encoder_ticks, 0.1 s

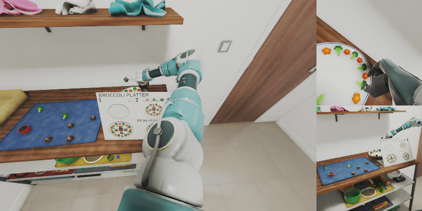R joints 58 98 -88 85 53 -48 84, 350 -695 82, -1 -1 -100, 31 -95 0, 12, tips 15 28 124, 15 66 125, 6 44 74, -10 40 66, -21 39 60. Torso joints 781. Base. Head -76 48. Camera 69 -84 641, 16 -65 -75, -97 -24 0
2707,3159,1044,3016,2654,1503,3007,12,15,28,124,15,66,125,6,44,74,-10,40,66,-21,39,60,781,0,0,2048,1184,2594

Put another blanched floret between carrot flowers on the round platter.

2707,3158,1044,3017,2653,1501,3008,12,15,28,124,15,65,125,6,43,74,-10,40,66,-21,39,60,781,10,3,2050,1184,2594
